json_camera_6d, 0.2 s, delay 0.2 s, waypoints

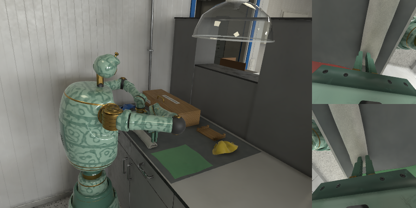R -13 234 1413, -6 94 34, 87 -12 47, 10. L -116 165 1585, -5 94 34, -87 13 -48, 10. Base. Camera 1644, 5 -94 -34
{"right": {"position": [-0.013, 0.234, 1.413], "rotation": [-0.484, -0.321, 0.814, 0.873, -0.117, 0.473], "gripper": 0.010}, "left": {"position": [-0.116, 0.165, 1.585], "rotation": [0.490, 0.318, -0.811, -0.870, 0.129, -0.475], "gripper": 0.010}, "base": [0.000, 0.000, 0.000]}

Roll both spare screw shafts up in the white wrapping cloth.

{"right": {"position": [-0.020, 0.236, 1.409], "rotation": [-0.486, -0.323, 0.812, 0.872, -0.120, 0.475], "gripper": 0.010}, "left": {"position": [-0.124, 0.168, 1.581], "rotation": [0.490, 0.315, -0.813, -0.871, 0.131, -0.474], "gripper": 0.010}, "base": [0.000, 0.000, 0.000]}
